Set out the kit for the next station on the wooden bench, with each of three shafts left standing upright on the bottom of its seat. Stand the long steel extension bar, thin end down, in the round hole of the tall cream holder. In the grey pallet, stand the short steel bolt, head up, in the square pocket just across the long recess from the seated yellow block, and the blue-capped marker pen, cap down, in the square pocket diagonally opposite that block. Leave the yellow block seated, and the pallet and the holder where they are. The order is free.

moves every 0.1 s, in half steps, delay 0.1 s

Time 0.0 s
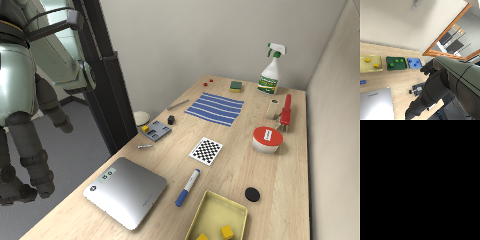C538 R450549301500600500527500404115t519487648i527625649m505626650r484626645e414551386

hold
Rm500498500
Ri497500500m500477498r500488501
Ri495500500m501448482r500451492
Ri493500499m502437455r502430465
Rm502455450r503442438
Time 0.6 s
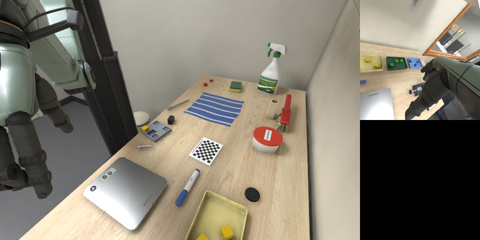C538 R450549301500600500527500404097t519487648i523624649m506583639r483589642e414551386

Rm502482466r503475446
Rr501496472
Rm500499493r500500492
Ri500501500m500500494
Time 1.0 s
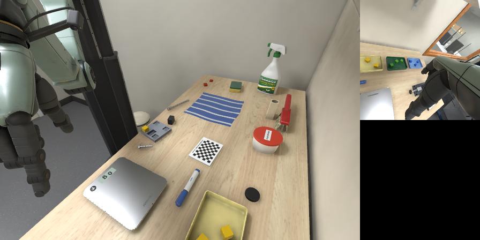C538 R450549301500600500527500404081t520487647i520621650m508553595r487549581e414551386

R502506512501500497500t500503501i500497500m500500496
R503514532502500495500t500507501i500493500
R507524557503502492500t500510501i500491500
R511534578503502487500t500511500i500491500
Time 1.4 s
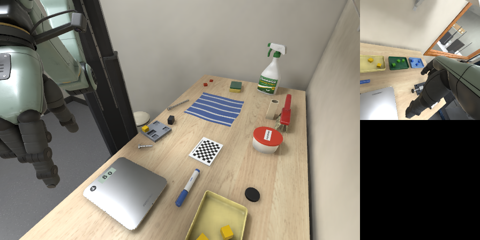C538 R450551305503600501526500404072t520492649i520615650m508553590r487548580e413553388

R512540588503502485500t500510500i500490500
R512542593505502484500t500510500i500490498
R513544595505502484500t500510500i500490492
R513546595505502484500t500510495i501490486
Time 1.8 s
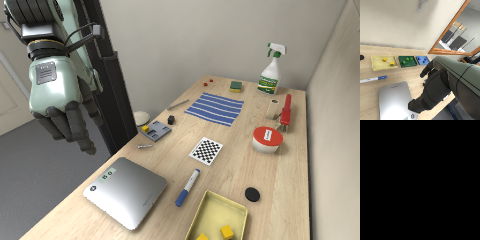C538 R454560325514599502525499403052t520506649i520601649m508553590r487548580e409564404

R513546595507502483500t501510488i502491484
R514544596508502485500t501509484i502491489
R514544596506502486500t501507486i501491495
R513544595505502484500t501508491i501491499
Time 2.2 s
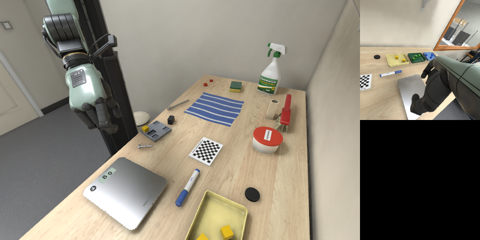C538 R457569346526596505523499403032t521519635i522588631m508553590r487548580e401572424

R511542591505500484500t501509496i501495500
R510540585505500484500t501510499i501496500
R508534568504502487500i500498500
R507524548504502491500t500497499i500496499
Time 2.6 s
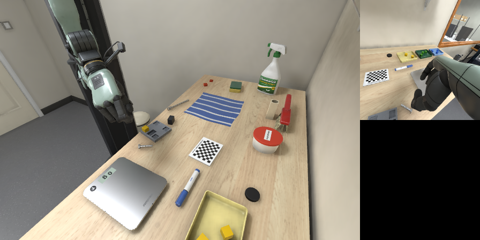C538 R460578366537593508522500402017t522530629i523580631m508553590r487548580e390576446

R505512527t500500498i501493497m500500497r500501497
R503506510t500500499i500501500m500499500r500501500
Rt500503501i500503501m500500501r500500501
Rt500500501i500502501
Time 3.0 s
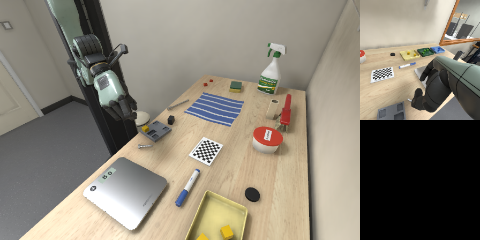C538 R461581371539591509521500402014t522531628i524577630m508552589r487549579e384576453

Ri500501500
R498504501t500501500i499500500
R500514500t500502500e499514503
R500528500e500532500
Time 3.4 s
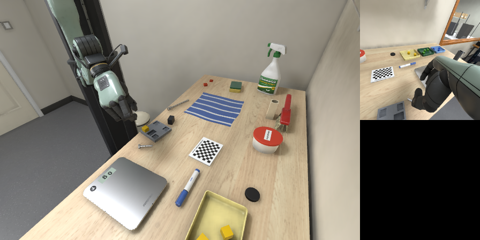C538 R461581371539591509521500402015t522532629i523579630m508553590r487548580e384576453

R500542500e498542501
R499550498e497542506
R500550500e497540506
R500542500e497540504
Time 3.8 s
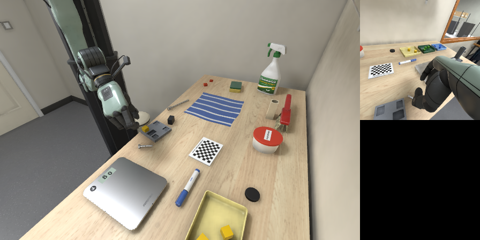C538 R461591371539591509521501402014t522533629i523579630m508553590r487548580e384583453

R500538500e500540500
R500538500e500540500
R500536500e500540500
R500538500e500540500
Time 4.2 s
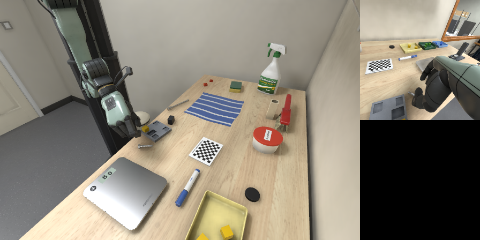C538 R461600371539591509521500402014t522533629i523579630m508553590r487548580e384592454

R500538500e500540500
R500538500e500540500
R500534500e502540499
R500528500e504540495
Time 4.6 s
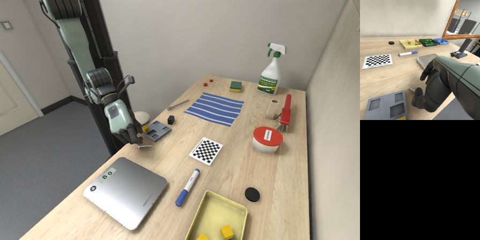C538 R461609371539591509521500402014t522533629i523579630m508553590r487548580e384603454

R500516500e503528494
hold
hold
hold
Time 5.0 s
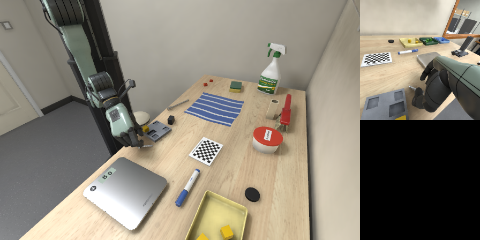C538 R461611371540591509521500402014t522533629i523579630m508553590r487548580e384607453

R500502500
hold
R500512500
R500532500500502500500
R500544500
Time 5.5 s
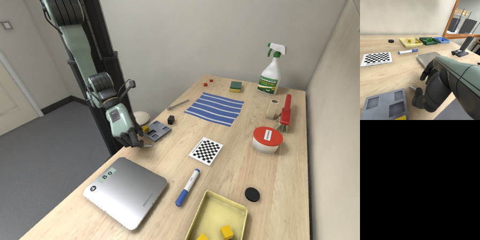C538 R461612371539591509521500402014t522533629i523579630m508553590r487548580e384606453

R500546500
R498540501
R498528501
R500514500
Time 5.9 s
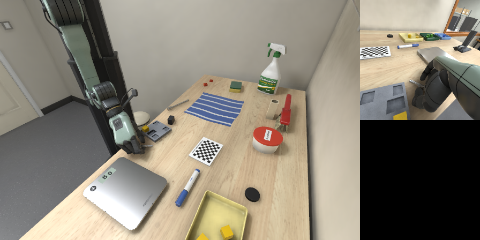C538 R461622371539591509520501402014t522533629i523579630m508553590r487548580e381606457

R501512502
hold
hold
hold
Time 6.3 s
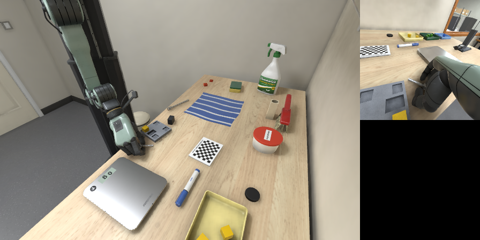C538 R461623371540591508520500402013t522533628i523579630m508553589r487548580e380606458

Rt500503501i501497501
Rt500504501i501496501
Ri501496501
R502510499i500495500
Rt499502500i500495500
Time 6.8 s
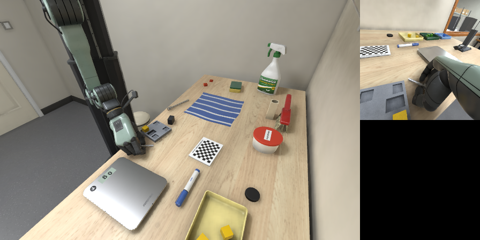C538 R461623371540591508520500402008t523536628i524575631m508553590r487548580e380606458

R500510500500500500500t499502500i500495500
Rt499503500i500495500
Rt499503501i500495501
Rt499503501i500496501
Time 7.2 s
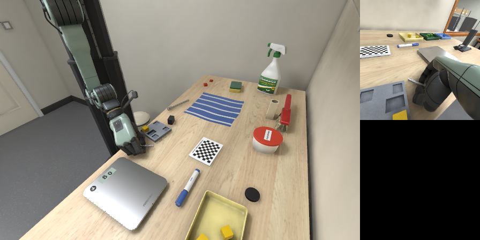C538 R461623371540591508520500402003t523539628i524568630m508553590r487548580e380606458

Rt499498500i501495500
Rt499500500i500499500
Rt500504499i501497498m500500498r500500498
R501508502t500509497i501494496m500499496r500500496
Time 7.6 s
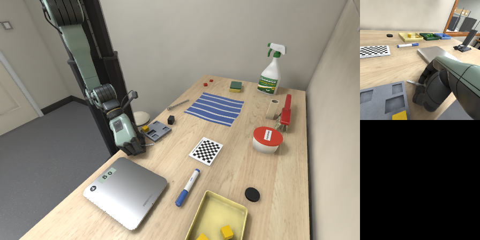C538 R461623371540591508520500402001t523539628i525565630m508553590r487548580e380606458

Rt500511496i502491495
Rm500500496r500500496
Rt500510497i501491496m500500496r500500497
R500504500m500500496r500500497
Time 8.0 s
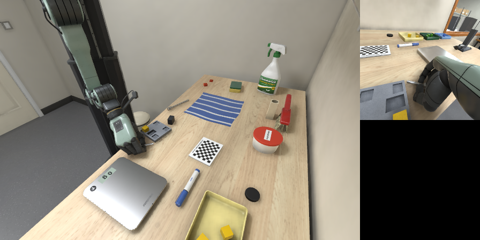C538 R461623371540591508520500402000t524541627i526564629m508552584r487549575e380606458

R500492500t500511497m500500496r500501497
R500478500i502490495m500500496r500501497
R503462501498500505500t501508496i502492495m500500496r500501497
R505454504495498512500t502505498i501495498m500500497r500501497
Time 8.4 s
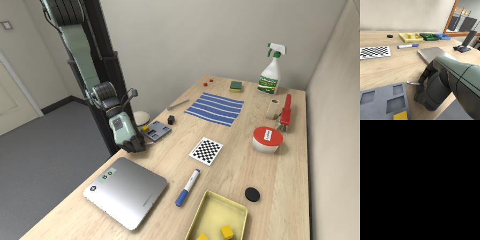C538 R461620371539592508520500402000t522542628i525564630m508552579r487550571e381606458

R510456506490496521500t502504498m500501498r500501497
R513462507487494527500t502506497r500501498
R514466509485494532500t501507496i501493496m500502499r500501499
R512468510485494532500t501509496i501492495m500501499
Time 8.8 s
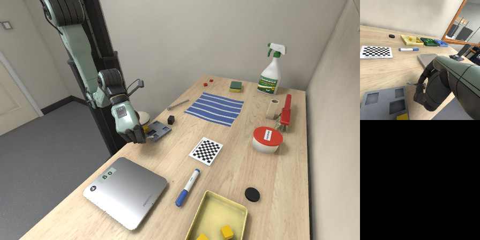C538 R462611372523597501523495403000t523542628i525564631m508553576r486551568e386607450

R514468511485494532500t502510496i502491495
R514470511485496532500t502511495i502490494
R514474511485496532500
R513478511488494533500t502512494i502489494
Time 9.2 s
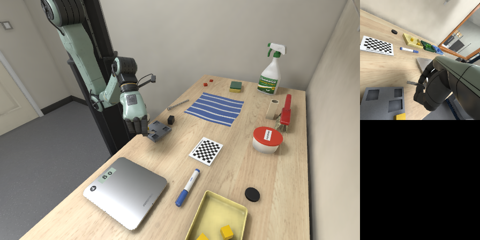C538 R464605374499599490528490404000t523542628i525564630m508554576r486551568e395606443

R513480511488494533500
R513482511485494532500
R513486511485494532500
R512490510485496532500
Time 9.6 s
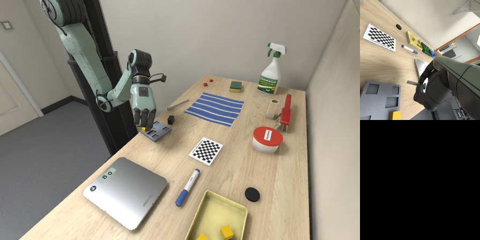C538 R466600376473593477536488407000t523542628i525564630m508554576r486551568e406605440

R512492510485496532500
R513494511485494532500
R513498511487494531500
R512500510486494530500
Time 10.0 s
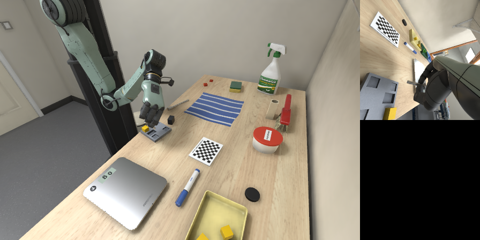C538 R467598378454583467542487410000t523542628i525564630m508554576r486551568e411604441

R512502510484494531500
R510506511485496532500t501509496i501493497
R510508511485496532500t501507497
R510510511486494530500t501509496
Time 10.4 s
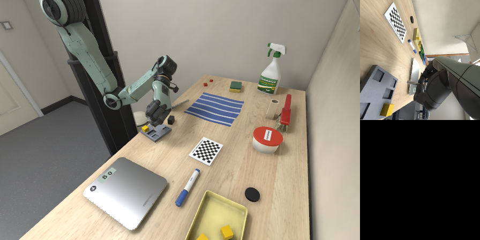C538 R469598379438565456548488413000t523542628i525564631m508554576r486551568e414603443

R509516509487494527500t501508497
R505524506490496523500t501506497i501494497
R502532504i501495497
R500534500499500503500t501507497i501494497
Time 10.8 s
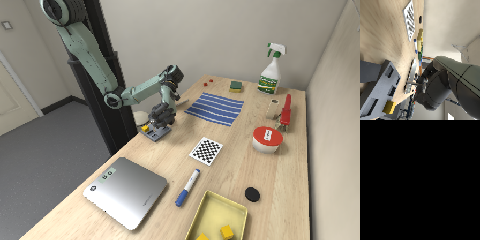C538 R470601381429548449553489416000t523542629i525564631m508554576r486551568e414603444

R500520500500500500500t501506497i501495497
R500506500
hold
hold
Ri501495498
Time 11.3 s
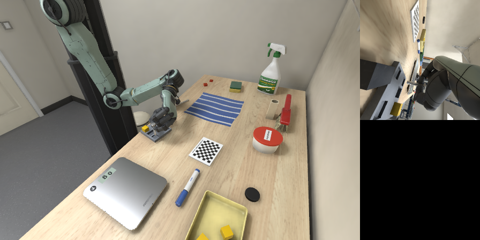C538 R470605381428547449553490416000t523542629i525564631m508554576r486551568e412604444

R497504499
R496508500499502498500
R496510500
R497510499499500498500
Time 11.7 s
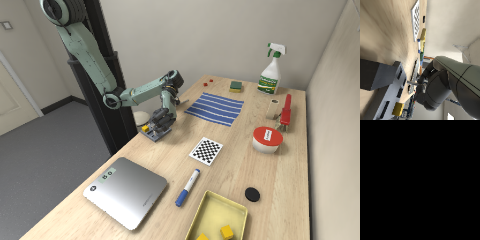C538 R470606381428548449552489416000t523542629i525564631m508554576r486551568e412604444

R500512500
R500512500
R500510500
R500508500
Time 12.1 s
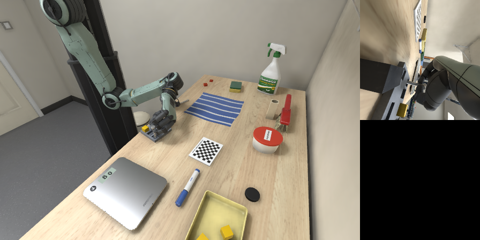C538 R470609381429548449552488416000t523542629i525564631m508554576r486551568e411604445

R500506500
hold
Rt502507497i501494496
Rt502508497i501492496
Rt502505498i501495498
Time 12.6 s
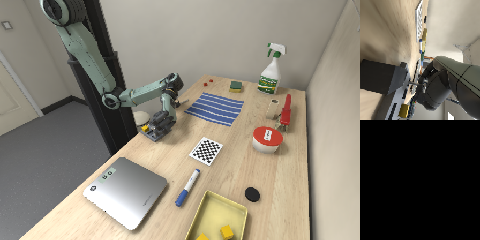C538 R470610381429548449552488416000t523542628i525564631m508554576r486551568e410604445

R498500501t500501500i500499500
Rt500499500i500501500
R499500498
Rt500499500i500501500
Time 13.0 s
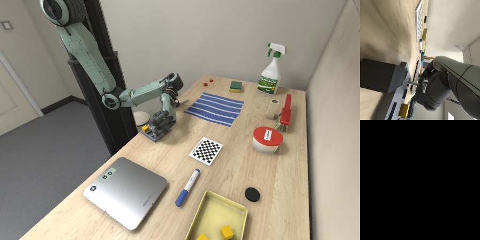C538 R470610381429548449552488416000t522541629i525566632m508554576r486551568e410604445

Rt500499500i500501500
Rt500495500i499504500
Rt500492501i499510499m500499506r500498505
Rt500490501i499512499m500498509r500499506
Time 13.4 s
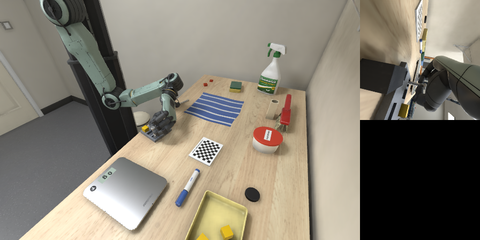C538 R470610381429548449552488416004t522538629i524569632m508554576r486551568e410604445

Rt500493500i499510499m500498509r500499506
Rt500497499m500500507r500499506
Rt500501499m500501505r500499506
Rt500502500r500499504
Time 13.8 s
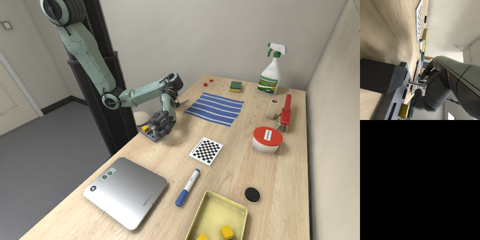C538 R470609381429548449552488416017t522530629i523580630m508552587r487549576e410604445

Rt500502500
Rr500500501
hold
hold
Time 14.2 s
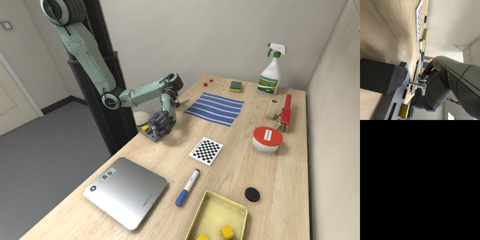C538 R470609381429548449552488416015t522532629i523581630m508553589r487548579e410604445

R511492508t500498500i500501500
R523484515i500502500
R537476515502498499500t500498500
R545468504504494498500
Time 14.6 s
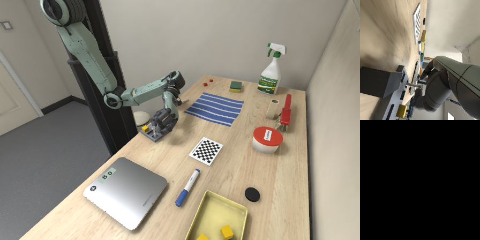C538 R473607383429548449553488416018t522531629i523582630m508553589r487549580e413604445

R546464472508488494500
R546466440511482490500
R546468422511478487500
R547474417513474486500
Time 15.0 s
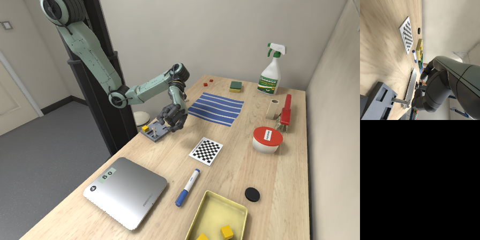C538 R484600375437555445560491421018t522530629i523583630m508553589r487549580e421601442

R547480417513474486500
R547490417513474486500
R546500415513474486500
R546508415512474485500
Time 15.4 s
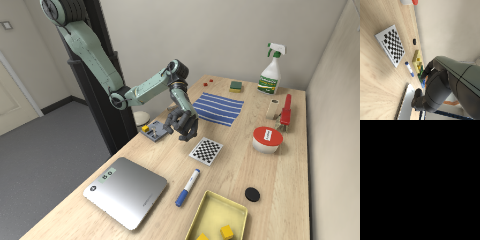C538 R495597356453566442573493432018t522530629i523583630m508553589r487549580e426599435

R546518415512474485500
R544524419512476485500
R539530428511478487500
R532534441508480489500
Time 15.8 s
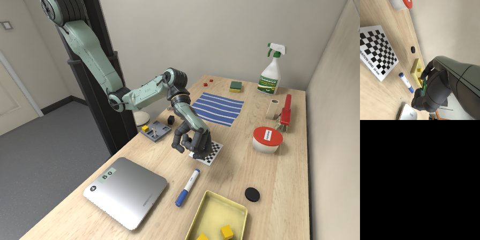C538 R506602338469575442583492445019t522530629i523583630m508553589r487549580e429596425

R517536464505488493500
R505534488
R500522500
R500506500499498498500
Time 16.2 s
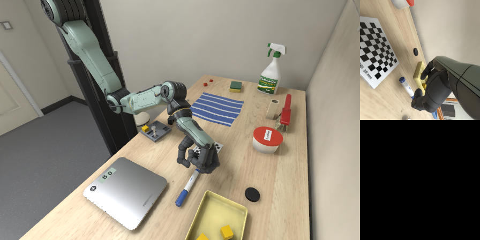C538 R510609332476578443586491450019t522530629i523583630m508553589r487549580e429595421

R500500500
hold
hold
hold
R498518501
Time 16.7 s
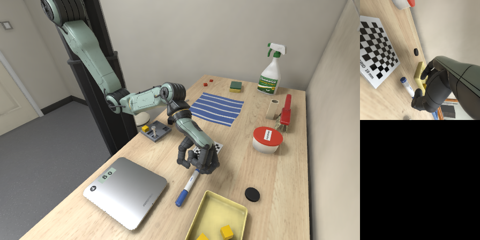C538 R510610332477578442587490451019t522530629i523583630m508553589r487549580e428595421

R498538501
R498546501
R500542500
R500532500
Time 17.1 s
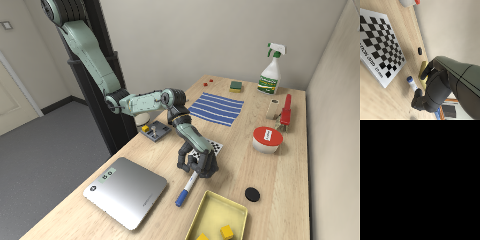C538 R509616332476578443587490451019t522530629i523583630m508553589r487549580e426596422

R500522500
hold
R500504500
hold
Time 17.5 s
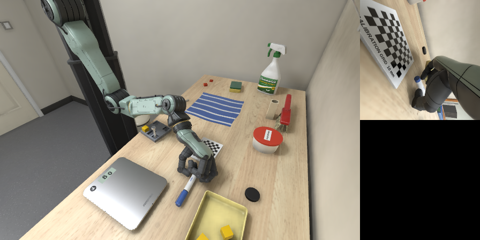C538 R510621332476578442587490451018t521530628i523583630m508553589r487549580e425597423

hold
Rt501503501i500497500
R500504500t501504500i500495500
Ri500495500
Rt501503500i500495500
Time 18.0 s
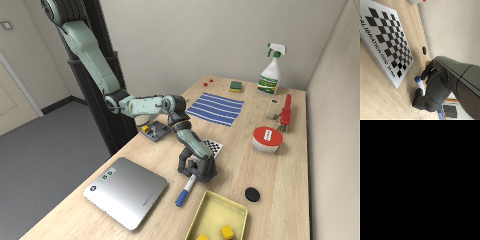C538 R510621332476578443587490451014t521532628i523579630m508553589r487549580e425597423

Ri501495500
Rt502502501i501495500
Rt502503500i501495500
Rt501504500i500495500
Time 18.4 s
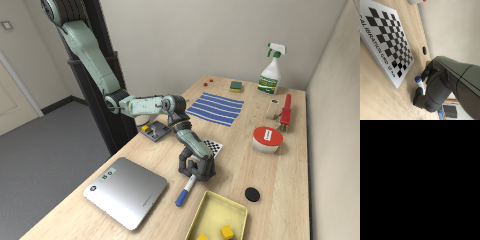C538 R510621332477578443587490451008t521535628i524572631m508553589r487549580e425597423

Rt501504500i500495500
Rt501501501i500498500
Rt501502499i500497498r500500499
Rt502505497i501494496m500500496r500500496
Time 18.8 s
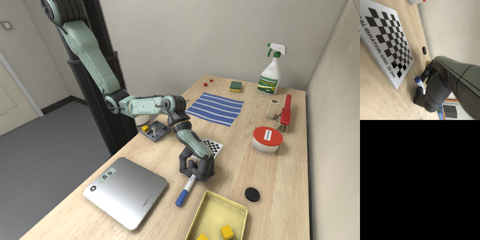C538 R510621332477578442587490451005t521537629i524570631m508553589r487549580e425597423

Rt502508496i502492495
Rm500500496r500500496
Rt502509497i502491496m500500496r500500497
Rm500500496r500500497
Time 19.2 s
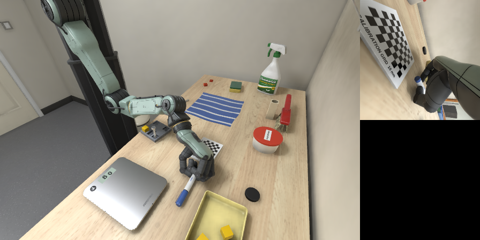C538 R510621332477578442587490451003t522538627i525569630m508553585r487549575e425597423

R500500500m500500496r500501497
R500488500
R498474501502500499500m500500496r500501497
R497458506504500495500t501506498i501493497r500501497
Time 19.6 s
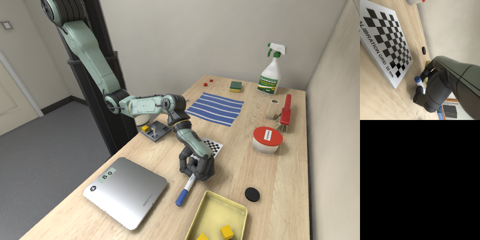C538 R510619332477579443587490451003t522538628i525569630m508553580r487550571e425597423

R491450514511500494500t501503499i500496498m500500497r500501497
R482448523521500489500i500495498m500501498r500501498
R478452532528500485500t500505498i500494497
R478456536532500483500t500506498r500501499
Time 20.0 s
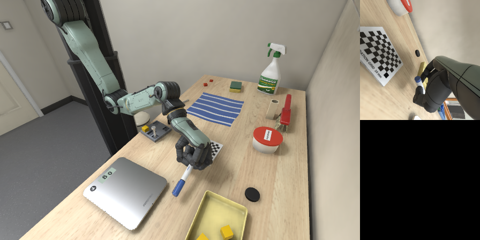C538 R507608338484587454586489450004t522538628i524569631m508554576r486551568e425596421

R477456539534500483500t500507497i501493496
R479458542534502483500t501508497i502492496
R479460542534502483500t501509496i502491495
R480462544536500483500
